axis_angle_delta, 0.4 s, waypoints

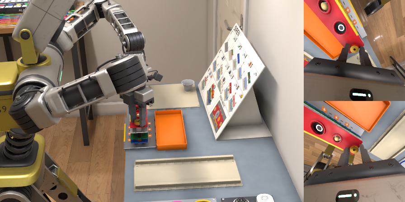R 343 -11 99, 0 0 -100, 66 -75 0, 32. L 352 159 98, 0 -1 -100, -66 76 0, 32. Base. Camera 306 -1413 912, 5 88 -47, 100 -8 -5

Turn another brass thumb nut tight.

right position: 0.0 0.0 0.0; rotation: 0.02 0.00 1.00 18.6; gripper: 2.1
left position: 0.0 0.0 0.1; rotation: 0.02 0.00 1.00 18.7; gripper: 1.7
base: 0.0 0.0 0.0
